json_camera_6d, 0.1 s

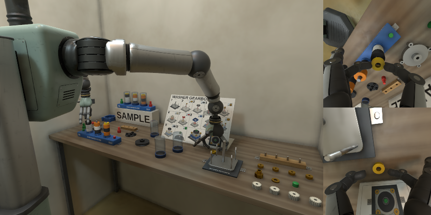R 278 224 996, 3 98 22, -83 -10 55, 46, tips 0 -33 129, 23 103 129, 0 30 131, -23 103 129. L -493 74 1261, 3 98 21, -8 -21 97, 23, tips 0 23 129, 23 -82 144, 0 -18 130, -23 -82 144. Base. Camera 1291, -3 -97 -22
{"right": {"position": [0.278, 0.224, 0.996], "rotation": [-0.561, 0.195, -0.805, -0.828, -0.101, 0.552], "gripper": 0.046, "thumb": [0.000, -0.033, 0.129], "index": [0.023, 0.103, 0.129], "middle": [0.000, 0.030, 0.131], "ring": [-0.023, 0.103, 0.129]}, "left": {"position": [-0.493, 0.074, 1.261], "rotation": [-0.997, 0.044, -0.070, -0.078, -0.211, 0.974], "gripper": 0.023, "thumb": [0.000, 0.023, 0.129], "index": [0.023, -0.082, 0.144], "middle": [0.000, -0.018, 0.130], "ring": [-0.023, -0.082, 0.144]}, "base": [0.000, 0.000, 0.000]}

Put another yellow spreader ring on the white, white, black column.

{"right": {"position": [0.278, 0.225, 0.996], "rotation": [-0.561, 0.195, -0.805, -0.828, -0.101, 0.552], "gripper": 0.046, "thumb": [0.000, -0.032, 0.129], "index": [0.023, 0.103, 0.129], "middle": [0.000, 0.031, 0.131], "ring": [-0.023, 0.103, 0.129]}, "left": {"position": [-0.494, 0.078, 1.261], "rotation": [-0.997, 0.043, -0.071, -0.078, -0.211, 0.974], "gripper": 0.008, "thumb": [0.000, 0.019, 0.127], "index": [0.023, -0.082, 0.144], "middle": [0.000, -0.011, 0.128], "ring": [-0.023, -0.082, 0.144]}, "base": [0.000, 0.000, 0.000]}
